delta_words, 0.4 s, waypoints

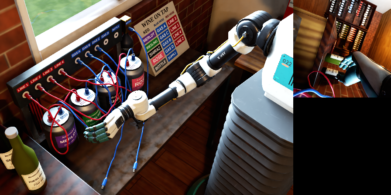R -204 950 723, -96 29 -7, 3 -17 -99, 22, tips 15 28 124, 21 65 125, 4 66 125, -12 66 122, -28 67 109. Base. Camera 1187, 1 72 69, 100 -1 0

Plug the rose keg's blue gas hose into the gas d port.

R left 28 down 30 away 18 tipnear 19 cw 21 tipright 16 open 1t500499500i500500500m500500500r500500500l500500500 B500500500
